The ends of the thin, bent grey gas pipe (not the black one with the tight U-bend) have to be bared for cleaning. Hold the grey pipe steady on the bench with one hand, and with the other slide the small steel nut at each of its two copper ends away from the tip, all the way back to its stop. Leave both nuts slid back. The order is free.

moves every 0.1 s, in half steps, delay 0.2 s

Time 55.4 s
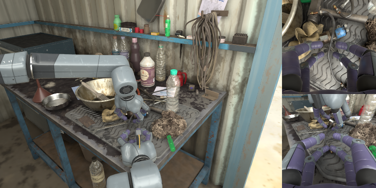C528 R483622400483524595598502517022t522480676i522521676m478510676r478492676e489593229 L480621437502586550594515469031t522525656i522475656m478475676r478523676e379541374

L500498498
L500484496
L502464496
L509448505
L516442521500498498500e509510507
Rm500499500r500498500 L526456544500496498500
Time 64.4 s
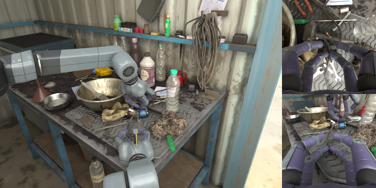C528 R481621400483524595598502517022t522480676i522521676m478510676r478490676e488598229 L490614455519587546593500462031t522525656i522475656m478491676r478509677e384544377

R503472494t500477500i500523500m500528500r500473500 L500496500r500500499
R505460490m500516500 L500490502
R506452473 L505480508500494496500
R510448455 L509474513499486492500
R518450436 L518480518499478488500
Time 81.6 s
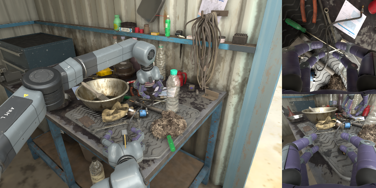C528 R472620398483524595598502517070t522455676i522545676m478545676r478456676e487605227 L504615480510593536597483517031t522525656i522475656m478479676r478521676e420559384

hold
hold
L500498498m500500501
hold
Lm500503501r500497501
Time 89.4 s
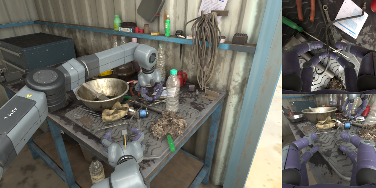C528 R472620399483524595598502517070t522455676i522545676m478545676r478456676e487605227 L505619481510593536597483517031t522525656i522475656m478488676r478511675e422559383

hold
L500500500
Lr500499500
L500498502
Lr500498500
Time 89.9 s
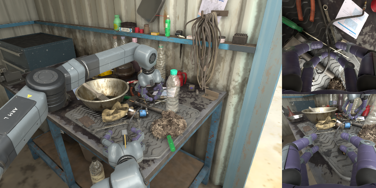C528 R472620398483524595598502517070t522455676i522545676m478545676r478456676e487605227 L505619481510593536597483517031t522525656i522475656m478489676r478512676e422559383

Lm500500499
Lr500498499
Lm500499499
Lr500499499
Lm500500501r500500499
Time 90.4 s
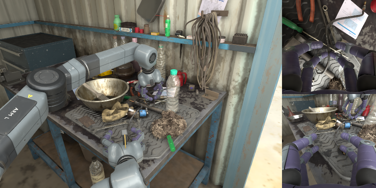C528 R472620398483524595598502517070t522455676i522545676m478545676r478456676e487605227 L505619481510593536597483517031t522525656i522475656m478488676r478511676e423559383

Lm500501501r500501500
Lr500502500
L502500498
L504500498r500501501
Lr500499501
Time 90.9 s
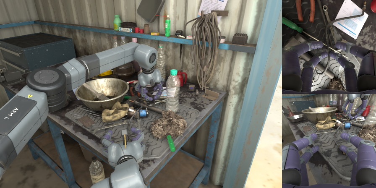C528 R472620399483524595598502517070t522455676i522545676m478545676r478456676e487605227 L505619481510593536597483517031t522525656i522475656m478488676r478512676e423559383

Lr500499500
L500496500
Lr500498499
Lm500500499r500497499
L500498498m500501499
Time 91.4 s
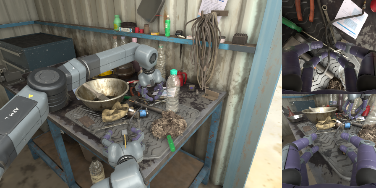C528 R472620399483524595598502517070t522455676i522545676m478545676r478456676e487605227 L506619481510593536597483517031t522525656i522475656m478488676r478512676e423559383

Lr500497499
Lm500501499r500497499
Lm500499499r500501499
Lm500497500r500503500
Lm500497500r500503500
Lm500496500r500503500
Lm500496500r500504500
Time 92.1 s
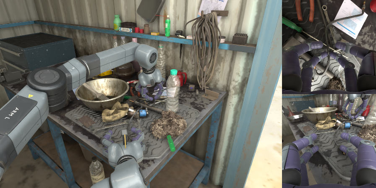C528 R472620399483524595598502517070t522455676i522545676m478545676r478456676e487605227 L506619481510593536597483517031t522525656i522475656m478486675r478513675e423559383

Lm500495500r500504500
Lm500495500r500505500
Lr500505501
hold
hold
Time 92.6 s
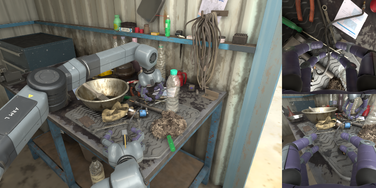C528 R472620399483524595598502517070t522455676i522545676m478545676r478456676e487605227 L506619481510593536597483517031t522525656i522475656m478481675r478517675e423559383

R500488498 L500482500t500512511i500483515m500480497r500521496
R500476496 L498466498t500518518i500480519m500476499r500524498
R503462490 L491454493t500517516
R506452481 L481446490e476496502
R511450463e527480465 L474438484m500497500e462508505
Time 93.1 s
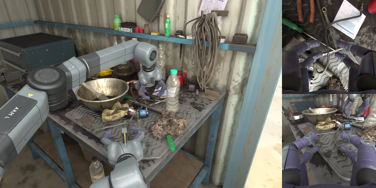C528 R472617398483524595598502517070t522455676i522545676m478545676r478456676e488603226 L505614481510593536597483517063t522540670i522458672m478461674r478539674e422557383

R515452444e534484449 L470436477e457518510
R518454434e535484439 L471436462e455532510
R516456430e534482437 L471438450e459540510
R516458434e529480439 L475442446e470542505
R515462442e523480448 L477446446
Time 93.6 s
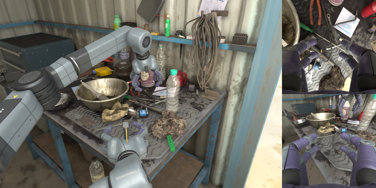C528 R476604385483524596599502517070t522455676i522545676m478545676r478456676e496599212 L498597474511592536597482517071t522545675i522455675m478456674r478544674e410564385

R512470455e518478456 L480452452
R507478465e513482467 L482458457
R504488482e508488479 L485466465
R501496494 L490476473
L495488484
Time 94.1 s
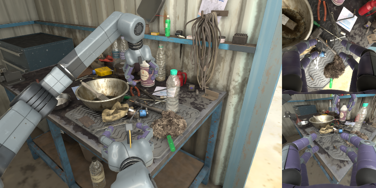C528 R480595372483524596599502517070t522455676i522545676m478545676r478456676e501595202 L492583461511592537597482517071t522545675i522455675m478456674r478544674e407573386

hold
hold
hold
hold
R500500500
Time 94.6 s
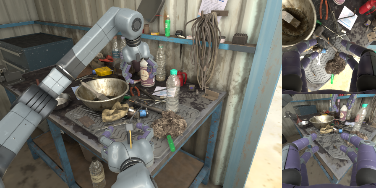C528 R479595371483524595598502517070t522455676i522545676m478545676r478456676e501595201 L491581459510593536597483517071t522545675i522455675m478456674r478544674e407574386

hold
hold
hold
hold
hold
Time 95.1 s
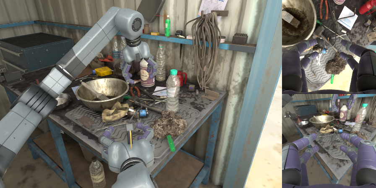C528 R480595371483524595598502517070t522455676i522545676m478545676r478456676e501595202 L491581459510593536597483517071t522545675i522455675m478456674r478544674e407574386

hold
hold
hold
hold
hold
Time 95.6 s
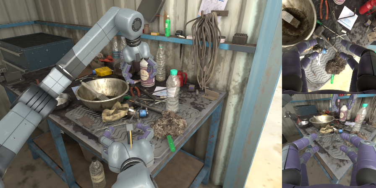C528 R479595371483524595598502517070t522455676i522545676m478545676r478456676e501595202 L491581459510593536597483517071t522545675i522455675m478456674r478544674e407574386

done
